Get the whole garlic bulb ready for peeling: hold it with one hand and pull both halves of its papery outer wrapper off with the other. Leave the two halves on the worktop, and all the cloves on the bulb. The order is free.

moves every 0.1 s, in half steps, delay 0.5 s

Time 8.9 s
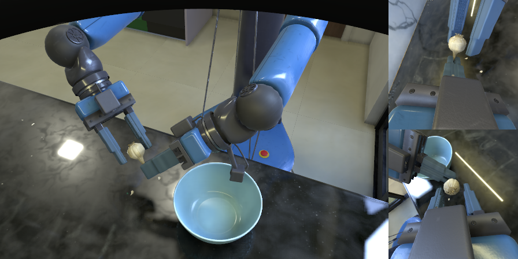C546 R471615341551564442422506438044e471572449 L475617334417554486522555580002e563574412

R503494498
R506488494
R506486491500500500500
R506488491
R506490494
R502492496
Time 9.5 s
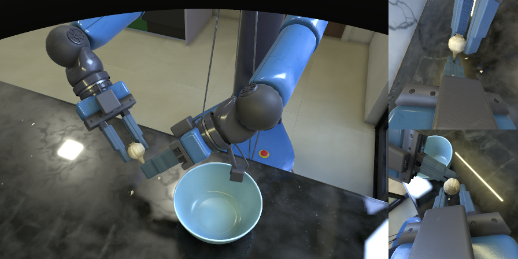C546 R471614341551564442422506438028e471572449 L475617334417553486522555580002e563574411

R499498503
R497506507
R494512509
R491516513
R489518516
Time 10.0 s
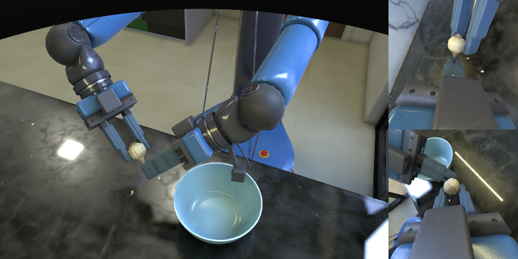C546 R472613340550565443421506439028e471571448 L476616333416553485521555581002e563574411

R489516516
R492510510
hold
hold
hold
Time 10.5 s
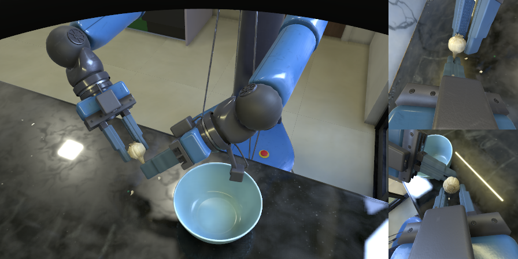C546 R470616343551564442421506438026e471573451 L475617334417554486522555580002e563574412

R493508507505500504500
R482518513508498509500
R469530519513496518500
R459540525519494523500
R454544529520494525500
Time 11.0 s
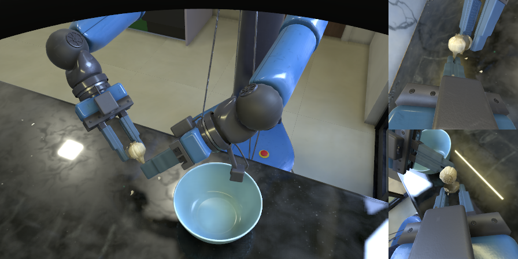C546 R469618344550564442421506438026e471574451 L475617334417554486522555580002e563574411

R454544529520494525500
R465542524517496520500
R478536514511498514500
R491532508
R497526502501498502518
